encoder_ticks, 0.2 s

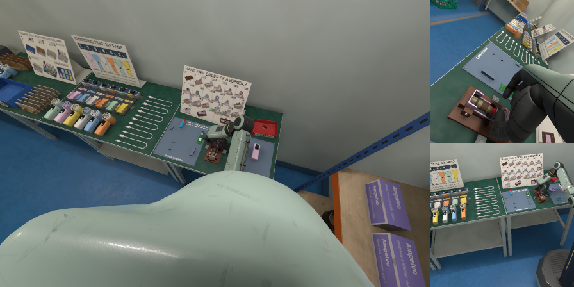R joints -5 11 102 38 -103 -71, 511 162 875, 2 1 -100, 4 100 1, 17, tips 22 31 129, 23 82 131, 7 52 90, -13 48 80. Torso joints 686. Base. Head 19 60. Camera 93 22 1649, 47 16 -87, 32 -95 0
1995,2170,3207,2485,879,1236,17,22,31,129,23,82,131,7,52,90,-13,48,80,686,0,0,2048,2261,2731

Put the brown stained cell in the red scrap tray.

1990,2174,3202,2477,868,1246,17,22,31,129,22,82,130,7,52,90,-13,48,79,686,0,0,2048,2259,2731
